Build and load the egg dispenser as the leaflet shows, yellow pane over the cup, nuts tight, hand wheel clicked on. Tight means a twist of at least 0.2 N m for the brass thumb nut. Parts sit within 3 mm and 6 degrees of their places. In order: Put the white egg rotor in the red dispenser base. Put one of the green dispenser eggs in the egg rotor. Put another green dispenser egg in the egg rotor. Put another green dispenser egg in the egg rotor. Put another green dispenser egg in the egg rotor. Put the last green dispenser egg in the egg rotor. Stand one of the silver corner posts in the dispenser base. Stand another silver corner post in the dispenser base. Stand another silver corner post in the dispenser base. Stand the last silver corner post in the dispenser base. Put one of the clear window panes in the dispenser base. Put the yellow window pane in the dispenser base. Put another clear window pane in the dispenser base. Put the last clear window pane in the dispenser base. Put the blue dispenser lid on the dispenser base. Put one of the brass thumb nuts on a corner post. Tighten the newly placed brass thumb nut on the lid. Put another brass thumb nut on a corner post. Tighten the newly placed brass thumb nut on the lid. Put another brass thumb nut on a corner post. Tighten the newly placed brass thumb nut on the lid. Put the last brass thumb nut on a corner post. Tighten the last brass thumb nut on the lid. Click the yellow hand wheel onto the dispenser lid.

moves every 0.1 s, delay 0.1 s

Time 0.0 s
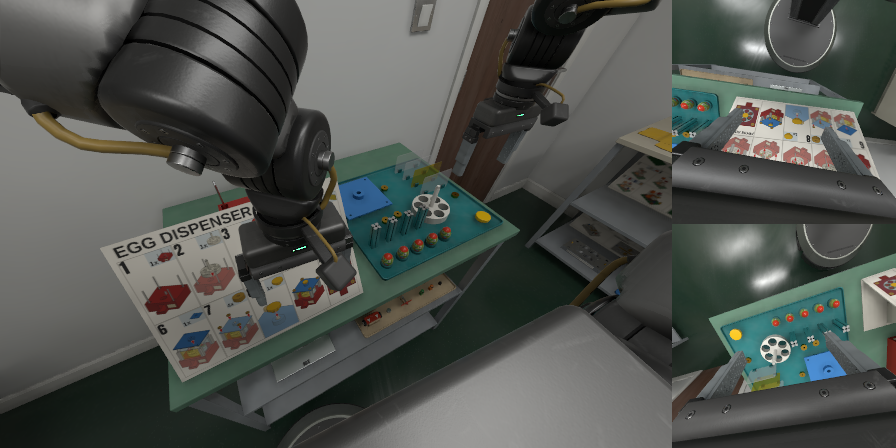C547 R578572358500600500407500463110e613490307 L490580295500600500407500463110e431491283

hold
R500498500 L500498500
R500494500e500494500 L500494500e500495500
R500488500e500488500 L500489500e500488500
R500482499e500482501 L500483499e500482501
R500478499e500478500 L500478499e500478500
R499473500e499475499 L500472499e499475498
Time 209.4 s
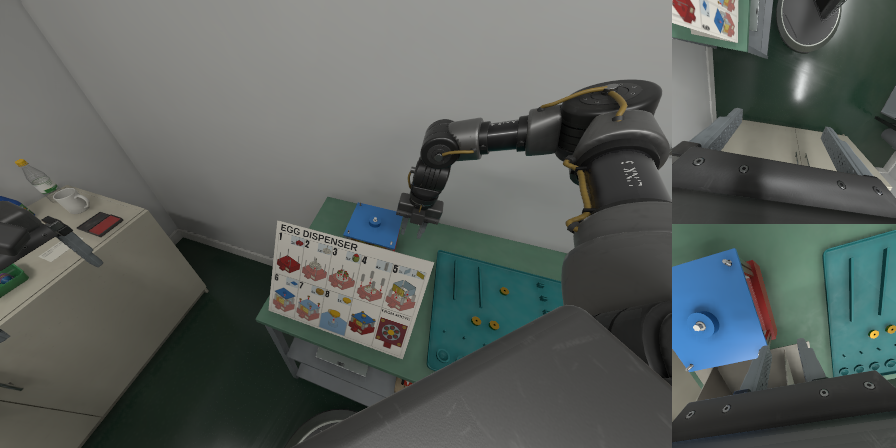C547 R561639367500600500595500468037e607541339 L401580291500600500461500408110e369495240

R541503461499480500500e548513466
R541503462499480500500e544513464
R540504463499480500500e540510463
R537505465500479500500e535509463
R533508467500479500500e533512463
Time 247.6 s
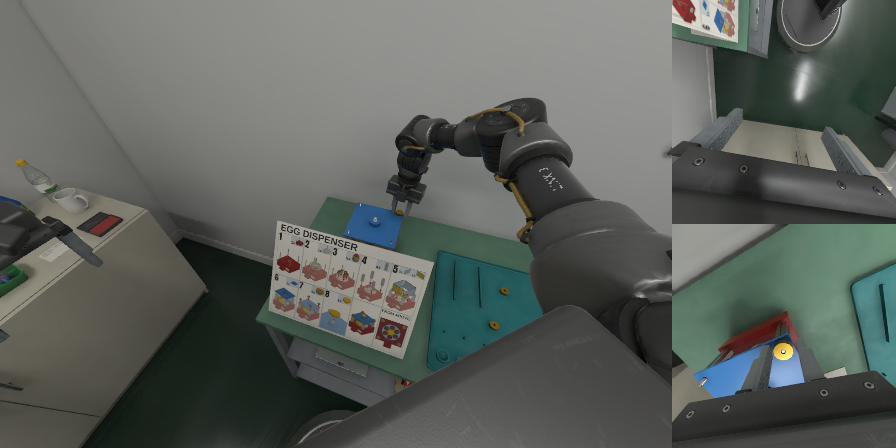C547 R558648402500600500584500446035e580551350 L401580291500600500461500408110e369495240

R500497500
R500491499
R504485495500499500500
R509482487500498500500
R516486479500493500503
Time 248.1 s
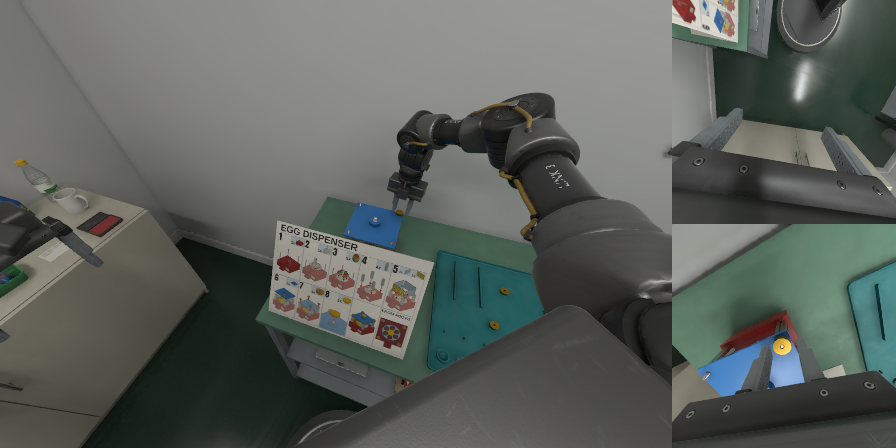C547 R558645401500600500584500446035e582549349 L401580291500600500461500408110e369495240

R521497472500487500500
R526507467499482500500
R530514461499480500500
R531515458499480500500e549507478
R532516456500480500500e547511475
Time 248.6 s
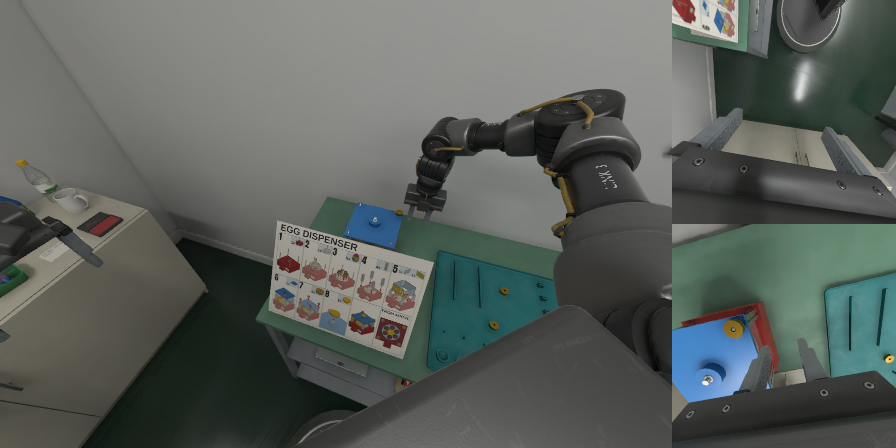C547 R570645385500600500595500469038e600545343 L401580291500600500461500408110e369495240

R533515456500480500500
R533515456500480501500
R533515456499480500500e541513468 Le501500500
R534516455499480500500e539512467
R533515457500480500500e536510465
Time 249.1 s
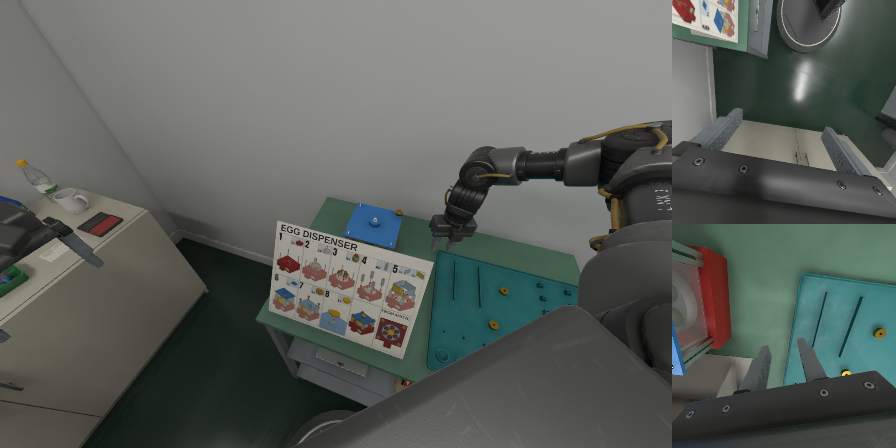C547 R585652366500600500600500500038e621551330 L401580291500600500461500408110e369495240

R533516456500480500500e535510462
R533515456500480500500
R533515455500480500500
R533515456500480500500
R533516456500480500500
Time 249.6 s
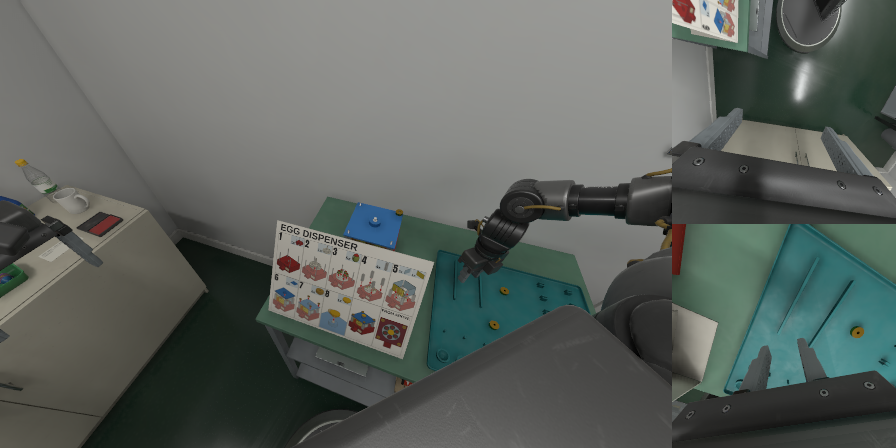C547 R601659344500600500594500533038e638555311 L401580291500600500461500408110e369495240

R533516457499480500500
R532515456499480500500
R528515462500483500500
R522517470500486500500
R514517483500491500500
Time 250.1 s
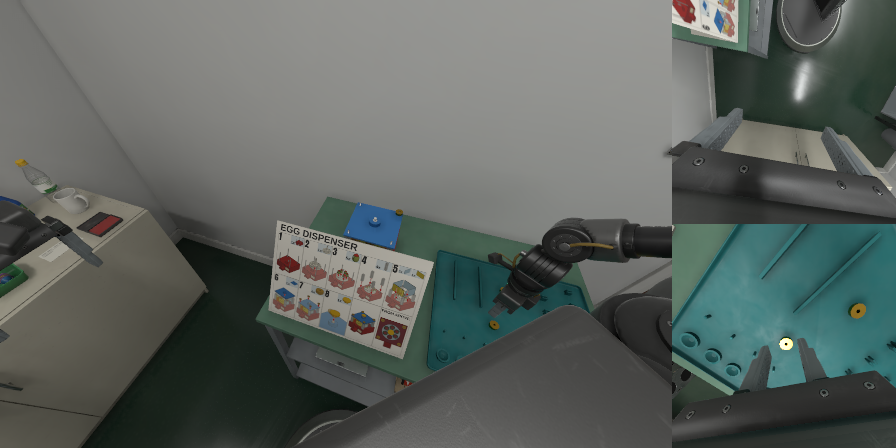C547 R617668322500600500577500564038e648556292 L401580291500600500461500408110e369495240

R507517492
R502513498
R500507500
hold
hold
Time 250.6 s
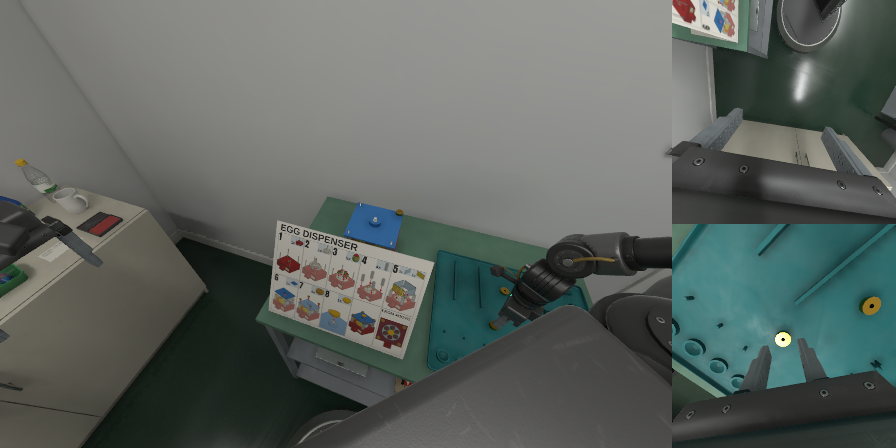C547 R620674319500600500573500568038e648556292 L401580291500600500461500408110e369495240

R500499499
hold
hold
hold
hold
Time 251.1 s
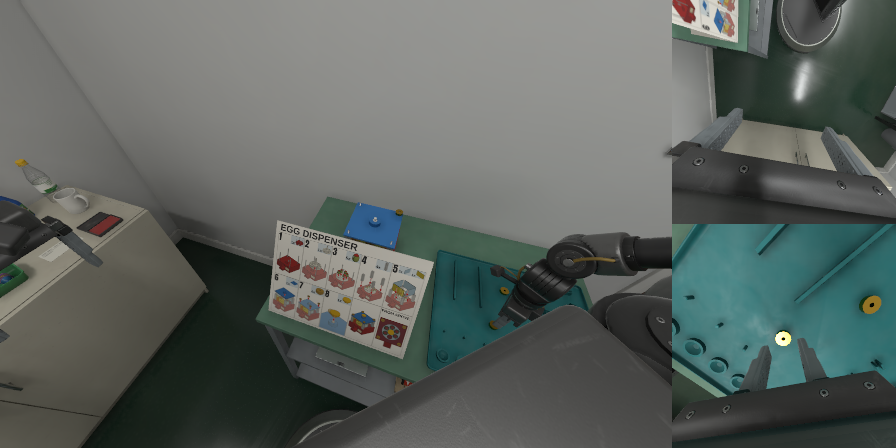C547 R620674319500600500573500568038e648556292 L401580291500600500461500408110e369495240

hold
R499500500
R499501500
hold
hold
hold
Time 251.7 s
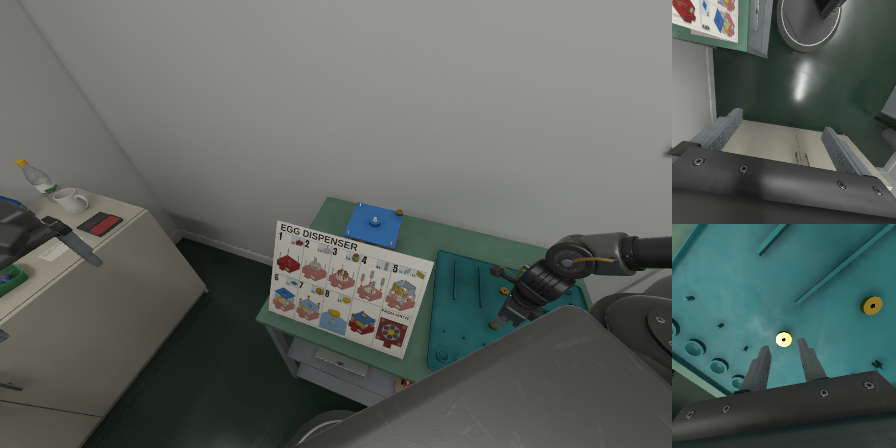C547 R620674319500600500573500568038e648556292 L401580291500600500461500408110e369495240

hold
R500504499
R500511499
R501519499
R501524500
R500522500
